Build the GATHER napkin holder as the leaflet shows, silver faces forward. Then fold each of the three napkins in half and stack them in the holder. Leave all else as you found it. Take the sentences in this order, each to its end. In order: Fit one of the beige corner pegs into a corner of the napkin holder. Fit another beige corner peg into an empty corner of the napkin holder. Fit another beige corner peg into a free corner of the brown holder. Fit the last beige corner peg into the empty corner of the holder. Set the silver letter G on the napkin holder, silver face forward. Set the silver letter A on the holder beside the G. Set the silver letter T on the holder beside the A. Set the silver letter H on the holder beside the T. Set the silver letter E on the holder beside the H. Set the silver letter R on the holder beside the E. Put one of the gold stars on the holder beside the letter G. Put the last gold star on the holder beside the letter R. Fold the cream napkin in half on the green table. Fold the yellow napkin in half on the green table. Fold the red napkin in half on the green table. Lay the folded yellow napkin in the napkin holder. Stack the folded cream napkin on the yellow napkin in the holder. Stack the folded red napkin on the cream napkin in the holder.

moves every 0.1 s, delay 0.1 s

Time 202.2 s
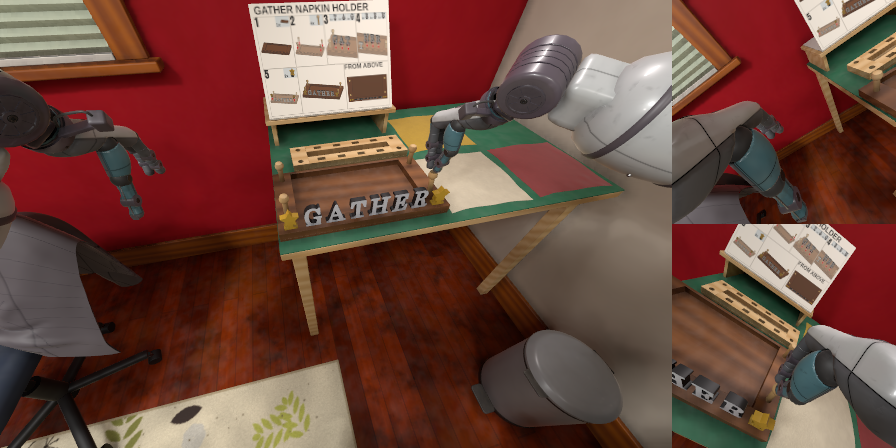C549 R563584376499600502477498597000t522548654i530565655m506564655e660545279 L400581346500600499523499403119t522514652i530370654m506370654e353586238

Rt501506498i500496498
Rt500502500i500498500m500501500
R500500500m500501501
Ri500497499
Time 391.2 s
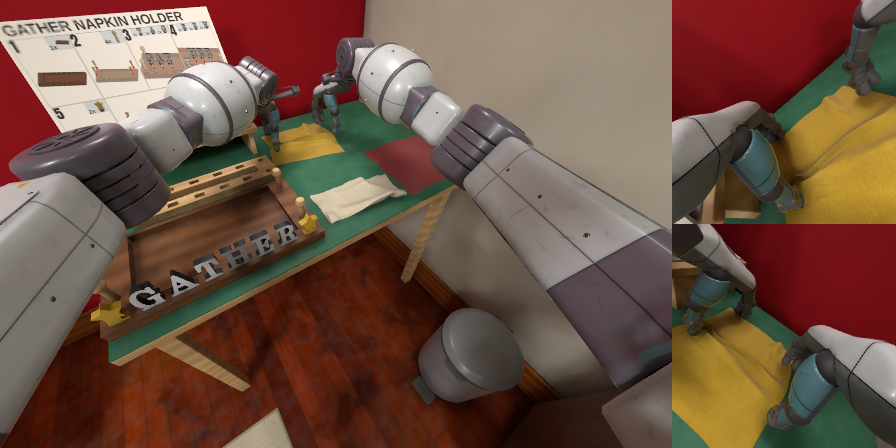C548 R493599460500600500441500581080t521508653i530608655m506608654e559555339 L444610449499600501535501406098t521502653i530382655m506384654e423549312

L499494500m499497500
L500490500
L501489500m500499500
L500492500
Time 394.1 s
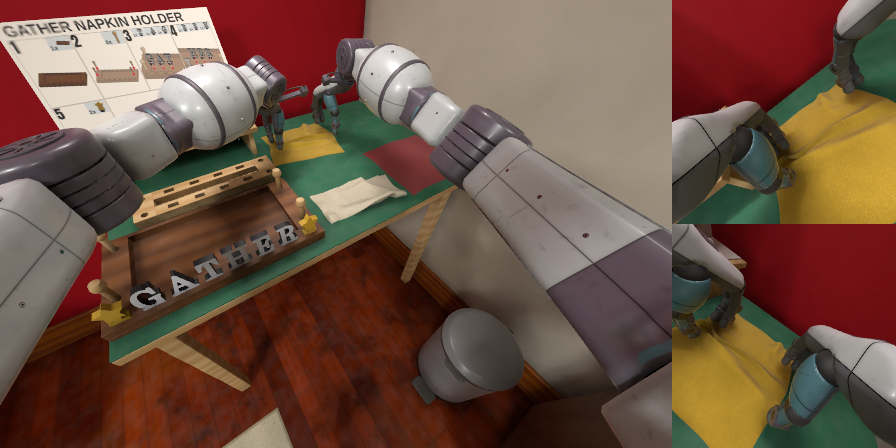C549 R493600460500600500441500581080t521508653i530608655m506608654e559555339 L449608440500600500541500409035t521469653i530414655m506414655e414549309

L500503500
L500502500
L500501500
L500501500
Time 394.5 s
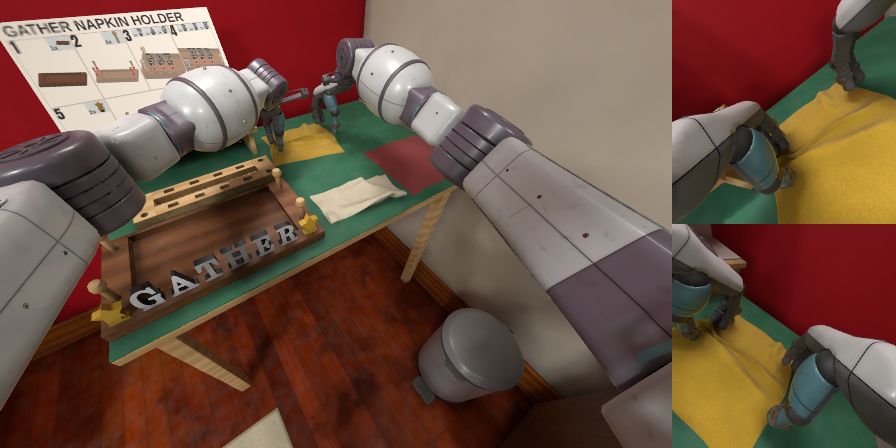C549 R493600460500600500441500581080t521508653i530608655m506608654e559555339 L449610440500600500542501409035t521470653i530414655m506414655e415550309

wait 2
Lt500499500i500502500m500502500
Lt500496500i500505500m500505500
Li500505500m500505500
Lt500497500i500505500m500505500
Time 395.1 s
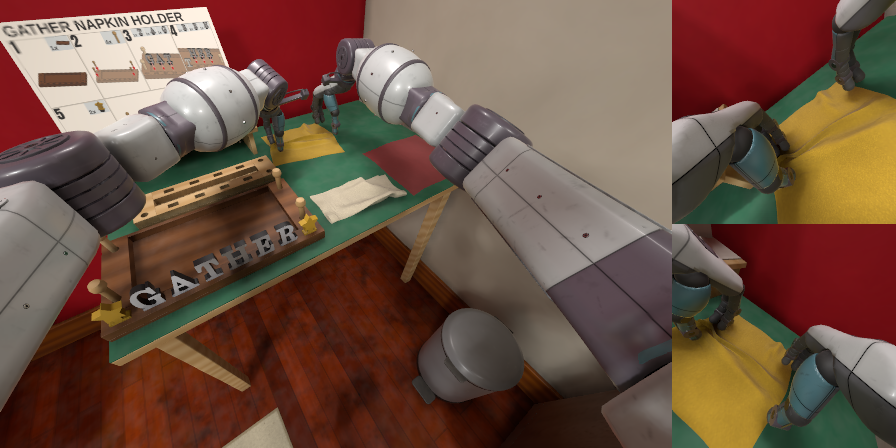C549 R493600460500600500441500581080t521508653i530608655m506608654e559555339 L449610440500600501542501409030t522467653i530417655m506417655e415550309

Lt500497500i500505500m500505500
Lt500497500i500505500m500505500
Lt500497500i500506500m500505500
Lt500497500i500506500m500505500
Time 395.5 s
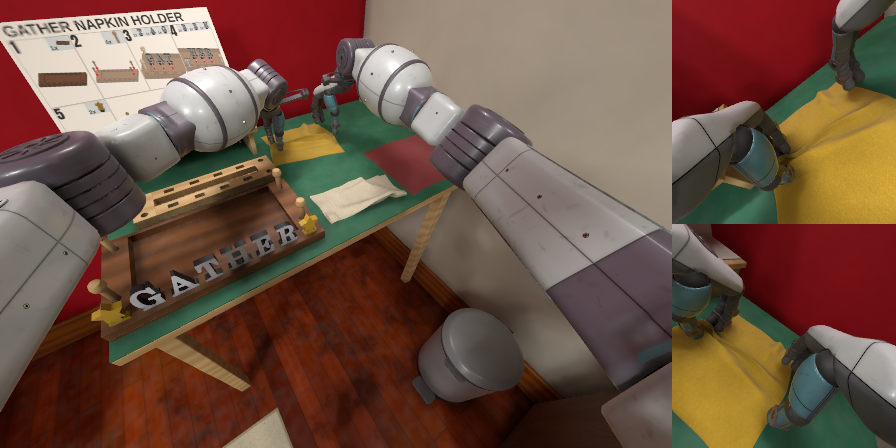C549 R493600460500600500441500581080t521508653i530608655m506608654e559555339 L449610440500600501542501409020t522464653i530424655m506424655e415550309

Lt500496500i500506500m500505500
Lt500496500i500506500m500505500
Lt499496500i500506500m500505500
Lt499496501i500506500m500506500
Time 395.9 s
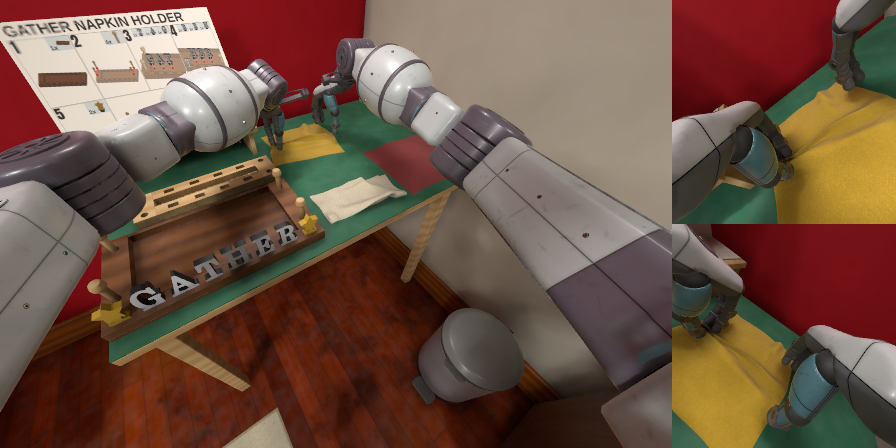C549 R493600460500600500441500581080t521508653i530608655m506608654e559555339 L449610440500600501542501409008t522459653i530431655m506430655e415550309

Lt500496500i500507499m500506499
L500501500t500494500i500506499m500506500
Lt500493500m500505500
hold
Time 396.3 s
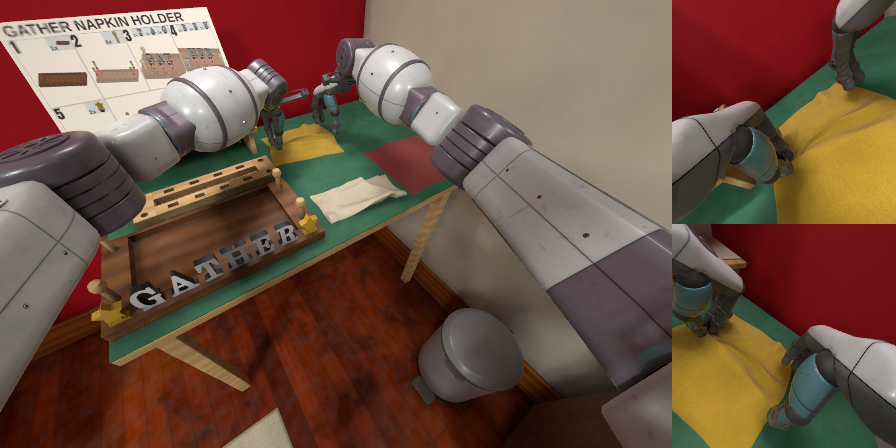C549 R493600460500600500441500581080t521508653i530608655m506608654e559555339 L449610440500600501542501409000t521456654i530436655m506437655e415550309

Lt501494498i499504498m500502499
Lt501489497i499507498m500504498
Lt502485495i499510496m501505497
L500501500t502484495i499511496m501506497
